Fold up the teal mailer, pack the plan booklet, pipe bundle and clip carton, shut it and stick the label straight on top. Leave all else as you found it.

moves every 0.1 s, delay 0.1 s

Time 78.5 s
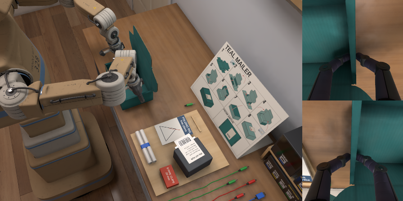C557 R483783435518598507463500593008t500488646i500512646e462691383 L461783491518598507463500593008t500513646i500489646e406694513

Rt500493500i500505501 Lt500505500i500493500
Rt500497500
Rt500500501
hold
Lt500500501
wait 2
R499487499t500488500i500511500 L498487501t500513500i500487501
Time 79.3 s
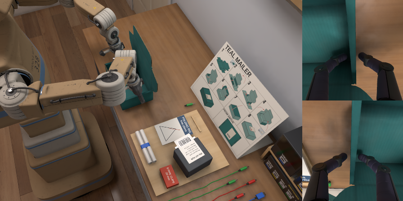C557 R483783435518598507463500593024t500480646i500520647e462691383 L461783491518598507463500593024t500521646i500480646e406694513

R498477498t500476500i500523500 L498476501
R498472499t500467500i500534500 L498470500
R498474497t500464499i500538499 L498472501499499500500i500495500
R496479489500500499500t500476500i500529499 L496477503495497500500e496486515
R493486480t500486500e502491479 L492483506490496499500e492488528
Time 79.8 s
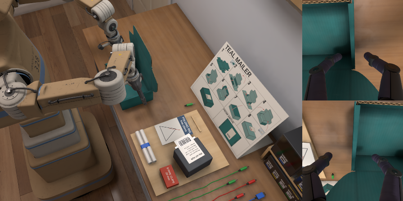C557 R483772434518598508463500593101t500440647i500558648e462685380 L461771491519598506462502592050t500534646i500467647e406688515

R492488475500500498500t500493499e501489476 L490484507487495498500
R493487475501500498500e499486476 L490483507486494498500
R494494472500500499500t500499500e499491474 L488490508485494498500
R497494471500501499500t500501500e498493473 L489490509484494498500
R499493473501501498500e497494473 L490489508484494497500
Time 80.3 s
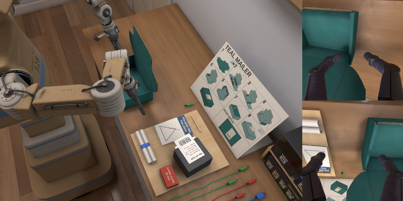C557 R481767420522597509463500593122t500430646i500568647e463680367 L456764494523596485453524585051t500534646i500467647e399686533

R500496472 L488493508484494498500
R509496476500500498500 L489491508484494498500
R518499480 L489492508484493498500
R522500483500500499500 L489492508484493497500
R523500484501500499500 L489492508484494497500
